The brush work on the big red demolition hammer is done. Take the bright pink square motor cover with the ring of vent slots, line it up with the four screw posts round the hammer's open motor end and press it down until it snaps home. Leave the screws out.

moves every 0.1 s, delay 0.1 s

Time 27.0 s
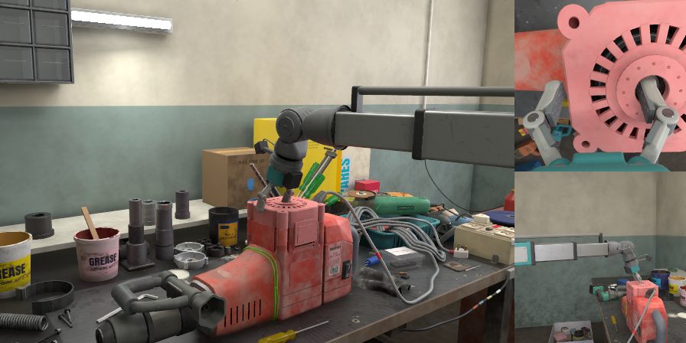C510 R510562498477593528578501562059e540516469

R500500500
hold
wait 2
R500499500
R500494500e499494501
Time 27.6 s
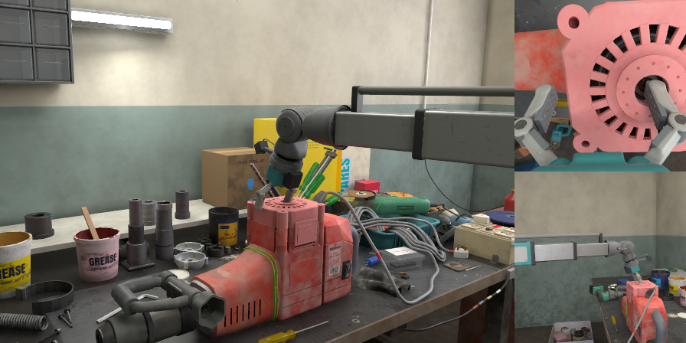C510 R510562499477593528578501562070e540516469

R500486500e499486501
R500478500e500480500
R500472500e501478499
R500471500e501478498
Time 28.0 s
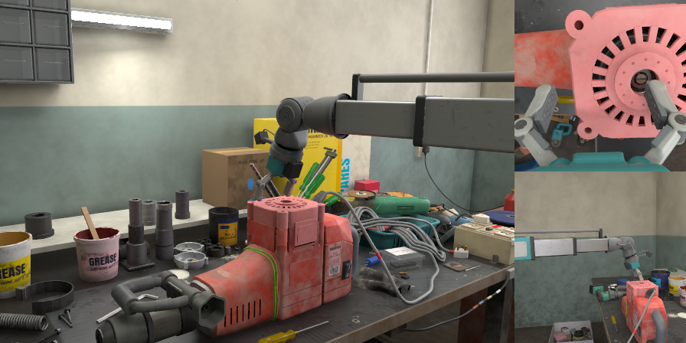C510 R510555499477593528578501562070e540511469

R500472500e501478499
R500472500e500478499
R500473500e500478500
R500473500e500478500
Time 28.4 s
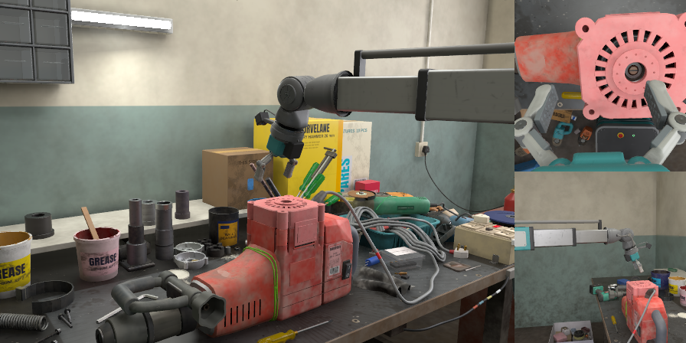C510 R510545499476593529578501562070e541501468

R500473500e500478500
R500476500e499478501
R500482500e498482502
hold
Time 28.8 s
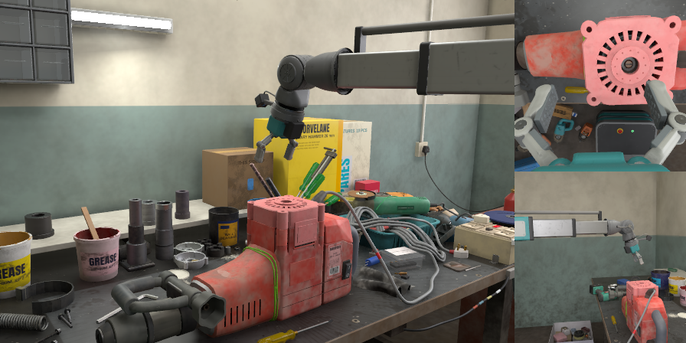C510 R509535499477593528578501562070e541491469

hold
hold
hold
hold
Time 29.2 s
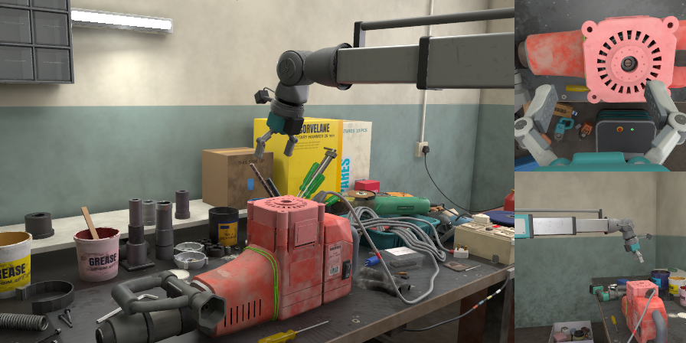C510 R509534499477593528578501562070e540489469

hold
hold
hold
hold
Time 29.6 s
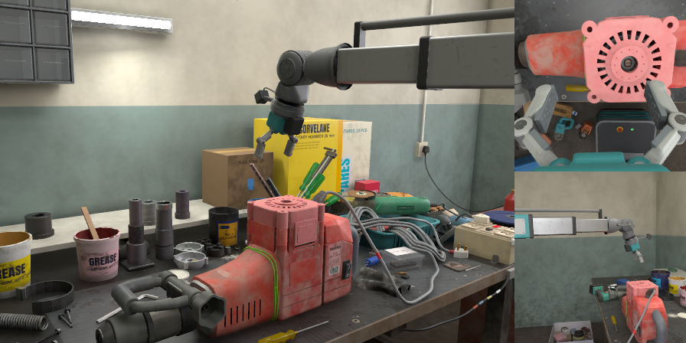C510 R509534499477593528578501562070e540489469

hold
hold
hold
hold
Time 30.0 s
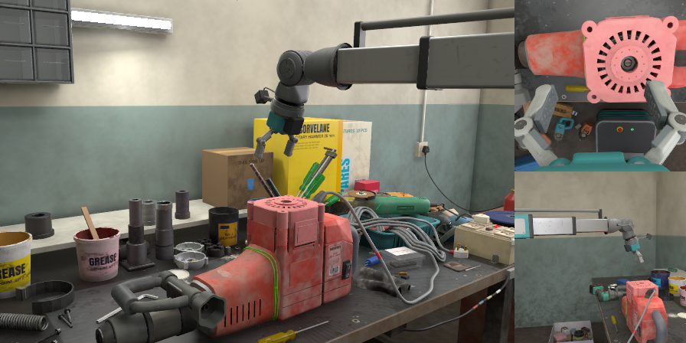C510 R509534499477593528578501562070e540489469

done
